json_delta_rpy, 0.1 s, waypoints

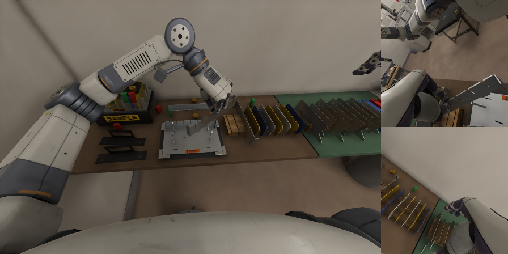R 377 -499 299, 0 0 -100, 100 0 0, 96, tips 15 -12 123, 21 106 124, 4 106 125, -13 107 122, -28 104 102. L 420 -106 183, 9 -21 -97, 72 69 -8, 0, tips 14 -40 124, 17 -52 126, 7 -45 63, -10 -42 56, -22 -42 51. Base. Head -4 52. Camera 125 -4 478, 62 -4 -78, -7 -100 0

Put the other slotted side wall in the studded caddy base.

{"right": {"position": {"x": 0.1, "y": -0.4, "z": 0.2}}, "left": {"position": {"x": -26.6, "y": 50.6, "z": -6.9}, "rotation": {"roll": 0.5, "pitch": 0.5, "yaw": -21.1}, "thumb": {"thumb_x": 1.8, "thumb_y": -12.1, "thumb_z": -4.2}, "index": {"index_x": 2.7, "index_y": 13.8, "index_z": -5.6}, "middle": {"middle_x": 0.0, "middle_y": 0.4, "middle_z": 0.0}, "ring": {"ring_x": 0.6, "ring_y": 0.9, "ring_z": 0.7}, "little": {"little_x": 0.6, "little_y": 0.5, "little_z": -0.1}}}
